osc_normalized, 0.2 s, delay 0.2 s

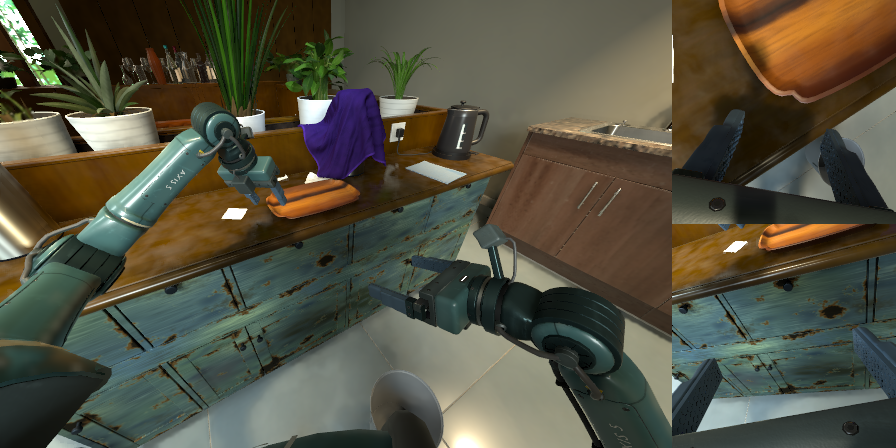R 400 -14 920, 50 77 -39, 81 -58 -9, 110. L 545 312 946, 43 -7 -90, 4 -100 9, 65. Head 15 35. Camera 114 23 1215, 79 21 -57, 26 -97 0

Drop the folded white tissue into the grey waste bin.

[0.000, 0.000, 0.000, 0.000, 0.000, 0.000, -1.00, 0.045, 0.279, 0.001, 0.058, -0.049, 0.194, -0.18, 0.000, 0.000]
